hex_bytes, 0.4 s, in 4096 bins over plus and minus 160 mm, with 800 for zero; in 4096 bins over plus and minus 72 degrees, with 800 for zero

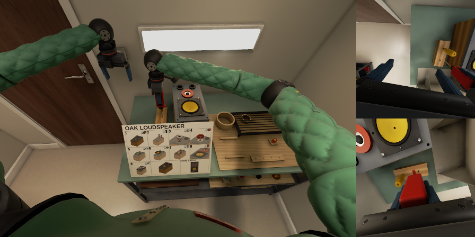R -94 509 545, 0 100 1, 0 1 -100, 42. L -298 425 608, 0 100 0, 99 0 -13, 110. Base. Camera 780, 0 78 63, 100 0 0

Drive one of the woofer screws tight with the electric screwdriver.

A435F94D17FD80B7AFB66804805801800800800000800800800
